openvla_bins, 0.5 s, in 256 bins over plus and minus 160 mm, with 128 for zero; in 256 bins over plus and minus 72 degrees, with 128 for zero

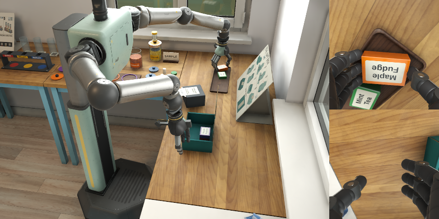R 73 152 1395, 18 80 57, 18 -60 78, 54, tips 0 -36 145, 23 34 147, 0 35 147, -23 35 147. L 380 -291 2174, 5 84 54, 95 -21 25, 65, tips 0 43 145, 23 -40 147, 0 -40 147, -23 -40 147. Base. Camera 1913, -3 -80 -60

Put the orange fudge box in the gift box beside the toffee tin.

128 128 128 128 128 128 108 128 128 128 128 128 128 128 128 128 128 128 128 127 104 109 128 127 127 101 128 128 128 128 128 128 128 128 128 128 128 128 128 128 128
